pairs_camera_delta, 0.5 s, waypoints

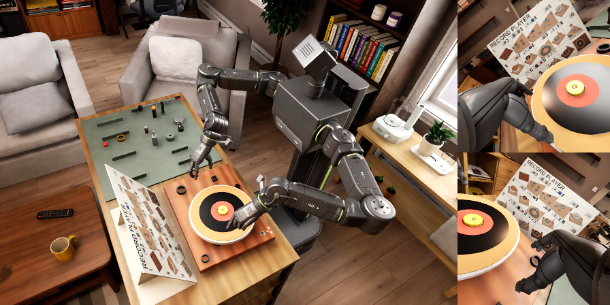R -103 75 1180, 4 78 63, -74 44 -50, 68, tips 13 -1 104, 20 79 107, 5 80 105, -8 34 56, -18 33 50. L 38 238 1036, -14 59 79, 88 -29 37, 53, tips 13 6 105, 13 -84 105, 5 -37 62, -8 -33 55, -18 -33 50. Base. Camera 1067, 6 -69 -73

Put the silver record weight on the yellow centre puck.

R: position x=-46 y=-83 z=+107 rotation rx=+2.6 ry=-7.8 rz=-5.1 grip=+2 thumb thumb_x=+0 thumb_y=+0 thumb_z=+0 index index_x=+0 index_y=+4 index_z=-1 middle middle_x=+0 middle_y=+0 middle_z=+0 ring ring_x=+0 ring_y=-1 ring_z=+0 little little_x=+0 little_y=-1 little_z=+0 | L: position x=+1 y=-20 z=-19 rotation rx=-8.3 ry=+14.6 rz=+11.3 grip=-1 thumb thumb_x=+0 thumb_y=+0 thumb_z=+0 index index_x=-1 index_y=+0 index_z=+0 middle middle_x=+0 middle_y=+0 middle_z=+0 ring ring_x=+0 ring_y=+0 ring_z=+0 little little_x=+1 little_y=+0 little_z=+0 | base forward=+0 left=+0 turn_left=+0.0
